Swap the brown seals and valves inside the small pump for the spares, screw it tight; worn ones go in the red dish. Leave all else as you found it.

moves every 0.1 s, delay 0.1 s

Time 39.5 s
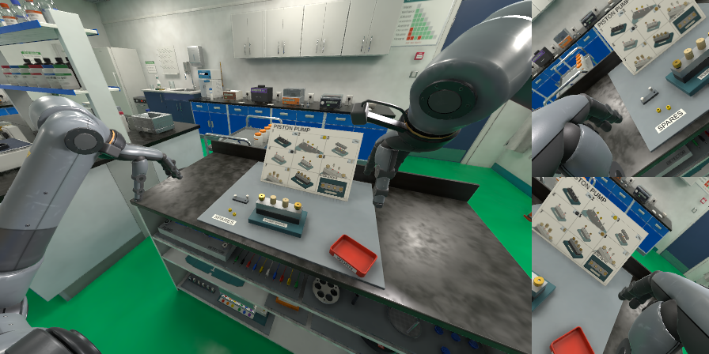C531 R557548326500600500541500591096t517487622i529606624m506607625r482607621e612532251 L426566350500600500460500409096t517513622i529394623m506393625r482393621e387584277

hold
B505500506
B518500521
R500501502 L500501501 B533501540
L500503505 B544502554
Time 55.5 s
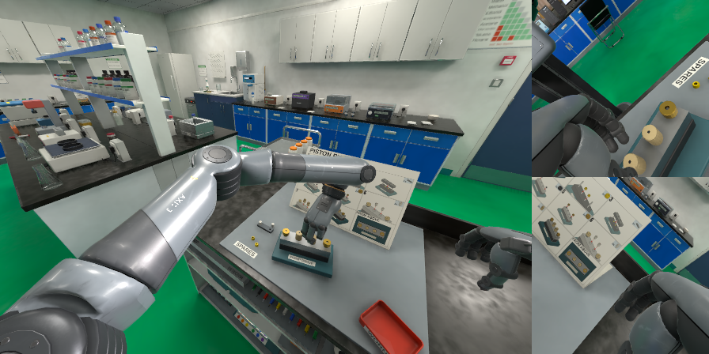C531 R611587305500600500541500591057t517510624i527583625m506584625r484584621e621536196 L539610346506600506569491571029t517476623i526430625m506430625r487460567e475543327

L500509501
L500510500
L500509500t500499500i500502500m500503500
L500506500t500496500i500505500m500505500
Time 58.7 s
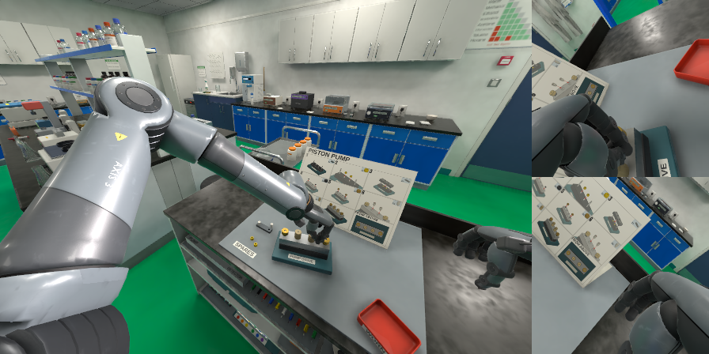C531 R610588306500600500541500591057t517510624i527583625m506584625r484584621e621537197 L540616343492600498401492487000t515449618i524447625m506443626r486457556e448515322

L491502510501485501500e517481487
R498499502 L490502509500490502500m500522487e502495496
R497499502 Lt507479487e496501501
hold
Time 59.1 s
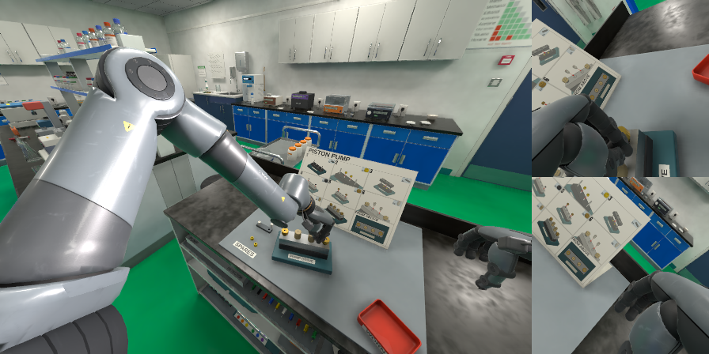C531 R610588305500600500541500591057t517510624i527583625m506584625r484584621e620536197 L540616343492600496404492472000t514449618i524448624m506443626r486457556e455507317

Lt507480487i498519490m500522487
L497500501500500500500t505487491i499515493m500519489r500499498 B500500500
Lt504493496i499511496m500515492
L496500502t503498499i499508498m500511495r500499498
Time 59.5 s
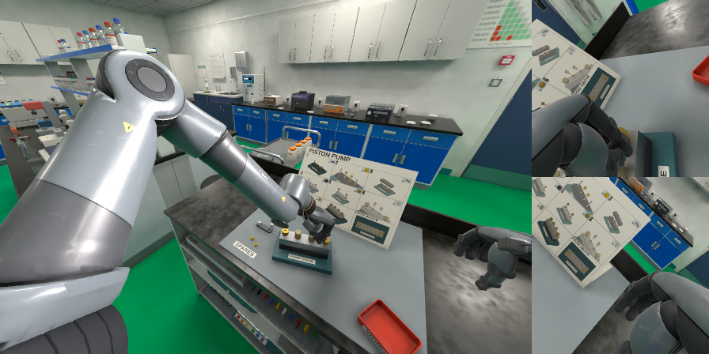C531 R610588305500600500541500591057t517510624i527583625m506584625r484584621e620536197 L540616343493600496404492472000t514450618i524448624m506445625r486457556e455507317

Lt501505501i500503499m500507497r500499498
R500499499 Lt501510502i500501500m500504498r500499499
L496500502m500504498r500501502
R499499500 L497496501502500502500r500501504
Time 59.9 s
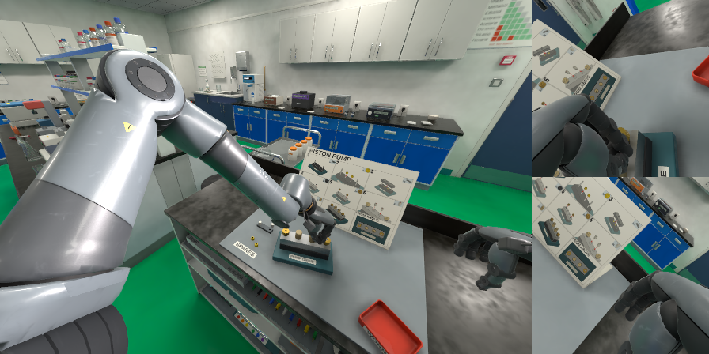C531 R611588305500600500541500591057t517510624i527583625m506584625r484584621e621536196 L541616342493600496404492472000t515459620i524448625m506444626r486457554e456507317

L498492501503502502500t500502501i500499500r500501505e498496497
L499490500502507502500t500505501i501494501m500500498r500501505e491501501
L498491500501513501500t500511502i501486501m500491499r500501505e481513509
L497494501500521501500t501513502i502483500m500486499r500501506e467534520
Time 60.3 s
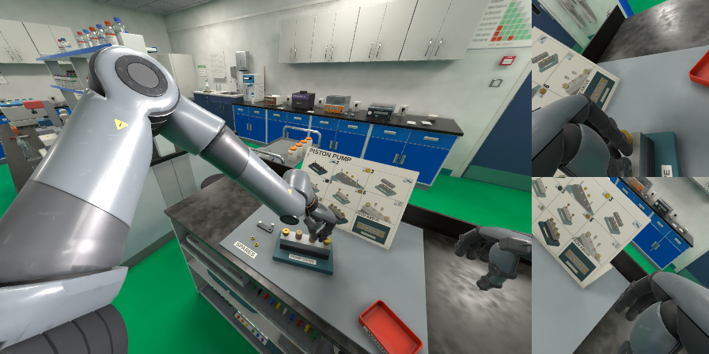C531 R611588305500600500541500591057t517510624i527583625m506584625r484584621e621536196 L541613342491600499403491479003t515464621i524445626m506444624r487458560e455507316

L495495504500527501500r500501505e466546523
L494496506500533501500m500494500r500501504e476548520
L495498506501538501500i500498500e491543516
R500500500 L495499506501541501500t500500501e505535513
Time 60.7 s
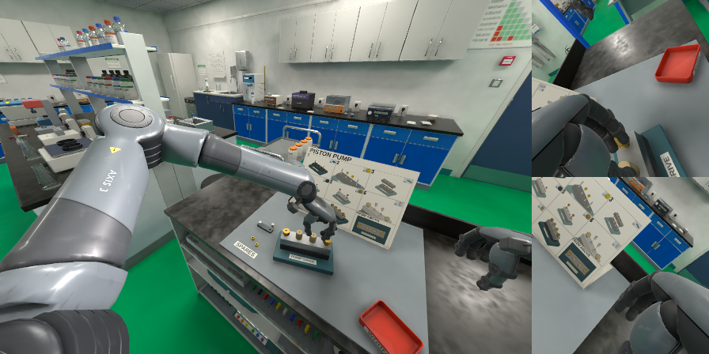C531 R611587305500600500541500591057t517510624i527583625m506584625r484584621e621536196 L540610343491600502403490523029t516475623i526430625m506431624r487460566e443524324

L496499506500546501500i500501499e518530511
L496499506500549501500e528525509
L497500505500551501500e536520506
R500500500 L498500504501551501500e540515503
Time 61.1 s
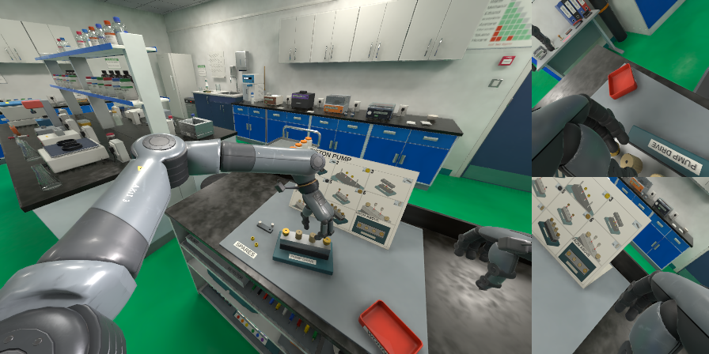C531 R611588305500600500541500591057t517510624i527583625m506584625r484584621e621536196 L538609347494600507441491580028t516475624i526431624m506431624r487460567e449538329

L500500502501551501500e540512499
L500500501501551501500
L500501502501551501500e539503494
L500502502502548501500
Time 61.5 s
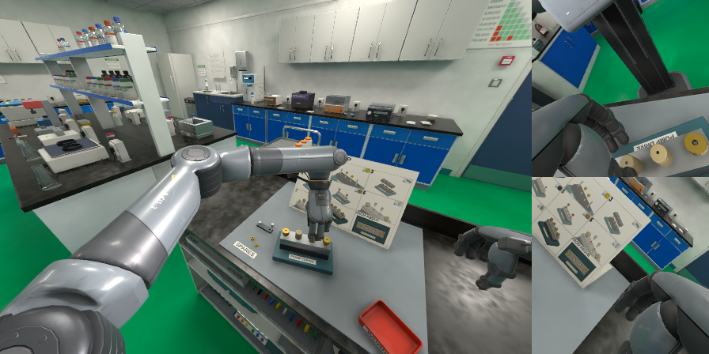C531 R611588305500600500541500591057t517510624i527583625m506584625r484584621e621536196 L538609348501600508513492599028t516475624i526431624m506431624r487460567e464544330

L501501502502542501500e523498493
L501501501502531501500
L500500501501517501500
hold
